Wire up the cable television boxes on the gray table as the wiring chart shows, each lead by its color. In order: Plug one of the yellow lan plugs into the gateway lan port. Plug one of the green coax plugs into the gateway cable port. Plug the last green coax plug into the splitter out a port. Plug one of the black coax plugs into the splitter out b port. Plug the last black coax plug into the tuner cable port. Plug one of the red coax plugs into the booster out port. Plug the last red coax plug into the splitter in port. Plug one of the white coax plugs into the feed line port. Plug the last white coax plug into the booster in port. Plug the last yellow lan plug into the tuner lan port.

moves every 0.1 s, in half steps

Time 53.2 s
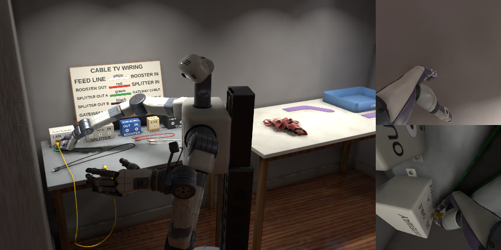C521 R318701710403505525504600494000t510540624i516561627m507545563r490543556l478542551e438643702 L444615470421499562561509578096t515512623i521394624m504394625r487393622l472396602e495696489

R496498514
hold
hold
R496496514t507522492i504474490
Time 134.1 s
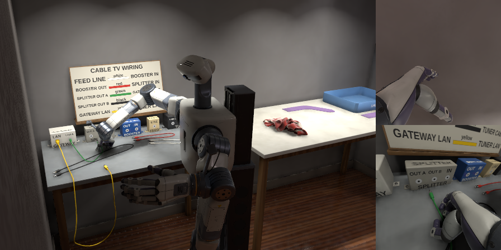C521 R376712711456589512528500596015t517526606i517569608m507543574r490540566l479540559e450633721 L468615457412499547547509588096t515512623i521394624m504394625r487393622l472396602e515696485

Rl500499501
hold
hold
hold
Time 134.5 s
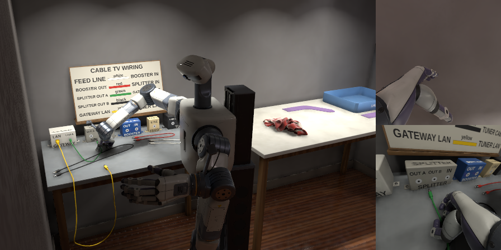C521 R376712711456589512528500596015t517526606i517569608m507543574r490540566l479539560e450633721 L468615457412499547547509588096t515512623i521394624m504394625r487393622l472396602e515696485

hold
hold
hold
hold
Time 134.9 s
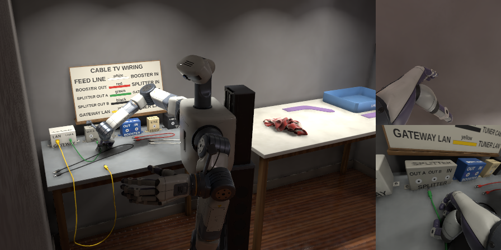C521 R376712711456589512528500596015t517526606i517569608m507543574r490540566l478539560e450633721 L468615457412499547547509588096t515512623i521394624m504394625r487393622l472396602e515696485

hold
hold
hold
hold
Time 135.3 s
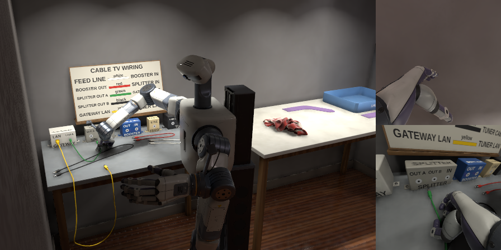C521 R376712711456589512528500596015t517526606i517569608m507543574r490540566l478539560e450633721 L468615457412499547547509588096t515512623i521394624m504394625r487393622l472396602e515696485

hold
hold
hold
hold
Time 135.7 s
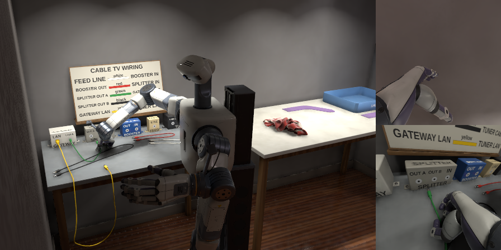C521 R376712711456589512528500596015t517526606i517569608m507543574r490540566l478539560e450633721 L468615457412499547547509588096t515512623i521394624m504394625r487393622l472396602e515696485

hold
hold
hold
hold
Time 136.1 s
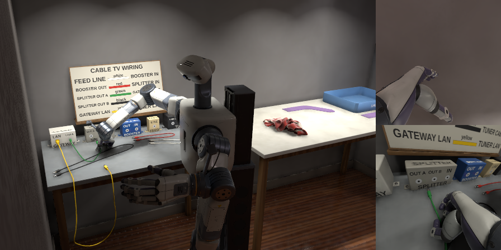C521 R376712711456589512528500596015t517526606i517569608m507543574r490540566l478539560e450633721 L468615457412499547547509588096t515512623i521394624m504394625r487393622l472396602e515696485

hold
hold
hold
hold
